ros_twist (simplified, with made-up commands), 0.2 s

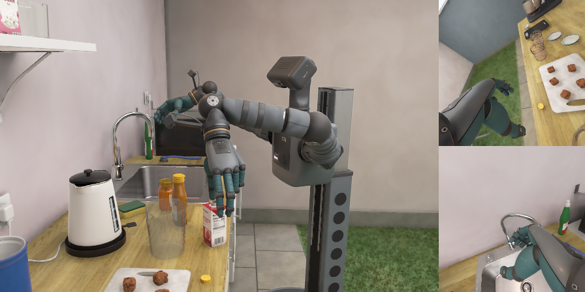R 489 -280 254, 64 45 -63, 57 -82 0, 58, tips 15 10 125, 21 83 126, 4 83 125, -12 84 122, -27 86 109. L 483 419 174, 0 0 -100, -3 -100 0, 80, tips 15 0 125, 23 -94 125, 6 -94 125, -10 -40 66, -22 -39 59. Camera 700 1120 474, -29 -93 -23, -95 30 0

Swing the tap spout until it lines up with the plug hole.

right_twist: {linear: {x: -0.012, y: -0.235, z: 0.015}, angular: {x: -0.03, y: 0.06, z: -0.19}}
right_gripper: {position: 0.058}
right_thumb: {thumb_x: 0.000, thumb_y: 0.000, thumb_z: 0.000}
right_index: {index_x: 0.000, index_y: 0.000, index_z: 0.000}
right_middle: {middle_x: 0.000, middle_y: 0.000, middle_z: 0.000}
right_ring: {ring_x: 0.000, ring_y: 0.000, ring_z: 0.000}
right_little: {little_x: 0.000, little_y: 0.000, little_z: 0.000}
left_twist: {linear: {x: 0.000, y: 0.000, z: 0.000}, angular: {x: 0.00, y: 0.00, z: 0.00}}
left_gripper: {position: 0.079}
left_thumb: {thumb_x: 0.000, thumb_y: 0.000, thumb_z: 0.000}
left_index: {index_x: 0.000, index_y: 0.000, index_z: 0.000}
left_middle: {middle_x: 0.000, middle_y: 0.000, middle_z: 0.000}
left_ring: {ring_x: 0.000, ring_y: 0.000, ring_z: 0.000}
left_little: {little_x: 0.000, little_y: 0.000, little_z: 0.000}
